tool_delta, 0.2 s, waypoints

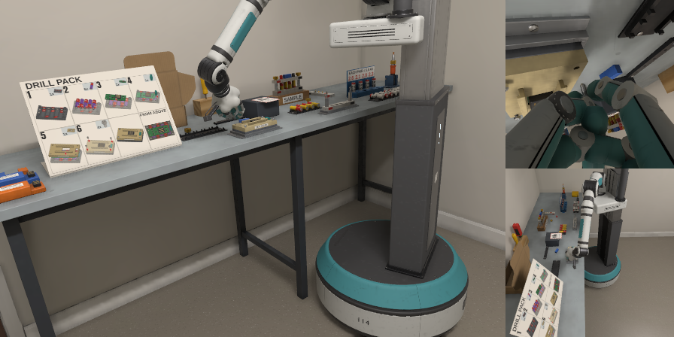R -92 291 1387, 17 70 69, 4 -70 71, 14, tips 0 11 133, 9 -3 148, -14 -18 84, 9 -7 110, -12 -5 149. Base. Camera 1183, -3 34 94, 100 8 0

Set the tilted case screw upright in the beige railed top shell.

R502497503501499498504t500505495i496500498m501501505r499497497l505500498 B500500500
